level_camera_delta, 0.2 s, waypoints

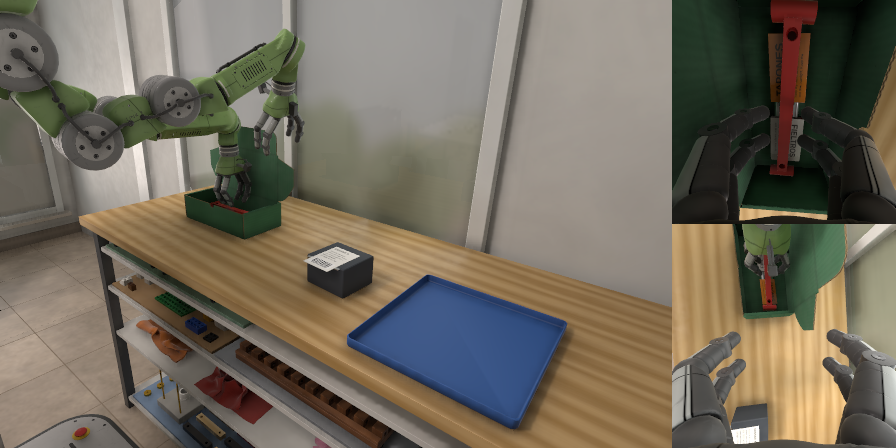R -153 211 1178, -14 92 37, 66 -20 73, 96, tips 18 -56 147, 18 56 147, -18 56 147, -18 -56 147. L -320 433 1326, 3 100 4, -61 6 -79, 34, tips 19 26 146, 18 -24 147, -18 -25 147, -18 25 147. Base. Camera 508, 1 36 93, 100 -3 0

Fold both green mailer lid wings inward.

R500500499500500500501t500499500i500501500m500500500r500499500 L489452506499500498499t500499500i500500500m500500500r500500500 B500500500
